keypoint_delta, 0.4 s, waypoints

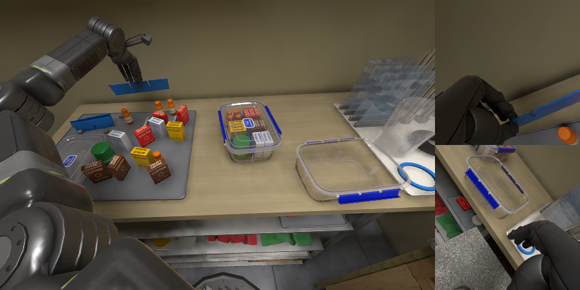R 570 322 58, 0 100 0, -44 0 90, 96, tips 15 -12 123, 21 106 124, 4 106 125, -13 107 122, -28 104 102. L -327 332 670, 0 100 0, 26 0 -97, 3, tips 15 -38 125, 21 -51 124, 4 -62 125, -13 -57 122, -28 -65 109. Base. Head 34 43. Camera 1345, -3 73 69, 100 4 0

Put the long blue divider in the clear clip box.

R501501500499500500499500500t500500500i500500500 L664498488499500505503500496t501493498i499509496m500500500r500500500l500499500 B500500500
